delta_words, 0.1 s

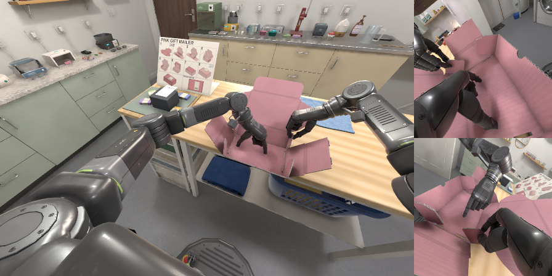R 331 429 398, -15 98 -11, -90 -9 42, 0, tips 16 40 122, 17 52 123, 7 44 68, -10 40 60, -21 40 54. L 181 491 387, -2 100 -8, -93 1 36, 71, tips 15 13 122, 15 -103 124, 6 -43 74, -10 -40 66, -22 -39 59. Base. Head 24 44. Camera 1354, -2 74 68, 100 3 0

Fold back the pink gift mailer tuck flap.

R left 6 down 2 near 14 tipaway 5 tipright 3t502523489i504478488m500500498r500501497l500500498 L left 3 down 12 tipleft 1 close 15t499495501i500512503m500500500r500500500l500499500 B500500500
